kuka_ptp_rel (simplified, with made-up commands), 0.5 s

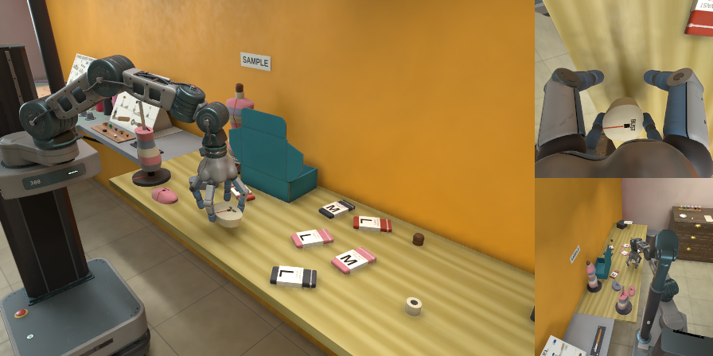R joints -22 -13 54 62 0 63 0, 632 352 76, 1 0 -100, 83 56 1, 96, tips 0 -56 158, 56 0 157, 0 58 158, -58 0 157. Torso joints 576. Base. Camera 1449 -173 634, -68 59 -44, 66 75 -1

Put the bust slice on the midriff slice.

PTP_REL {A1 0.14, A2 -8.66, A3 -26.22, A4 28.90, A5 0.09, A6 -2.63, A7 8.44}
GRIP(80.5)
SET_middle({middle_x 0.0, middle_y -1.0, middle_z 0.1})
SET_ring({ring_x 1.0, ring_y 0.0, ring_z 0.5})
